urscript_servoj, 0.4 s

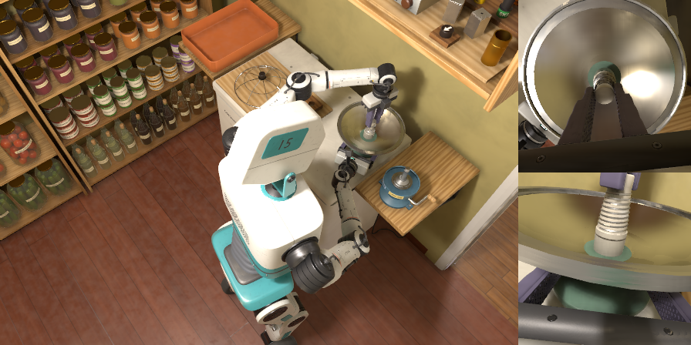R joints 45 -10 -79 57 -40 -34 -91, 604 233 29, 83 52 -21, 54 -84 1, 110. L joints 93 25 -86 51 -91 95 119, 617 239 142, 0 0 -100, 100 5 0, 29. Torso joints 385. Base. Camera -261 -577 1582, 22 48 -85, 89 -45 -2
servoj([0.7810, -0.1804, -1.3859, 0.9892, -0.7033, -0.5924, -1.5808]) # right
rq_move(35) # right
servoj([1.6146, 0.4317, -1.5067, 0.8831, -1.5902, 1.6571, 2.0692]) # left
rq_move(197) # left
set_torso([0.385])
set_base([0.000, 0.000, 0.0000])

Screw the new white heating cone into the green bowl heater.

servoj([0.7798, -0.1814, -1.3879, 0.9768, -0.6800, -0.5826, -1.5861]) # right
rq_move(36) # right
servoj([1.6136, 0.4277, -1.5070, 0.8739, -1.5905, 1.6558, 1.8536]) # left
rq_move(255) # left
set_base([0.000, 0.000, 0.0003])
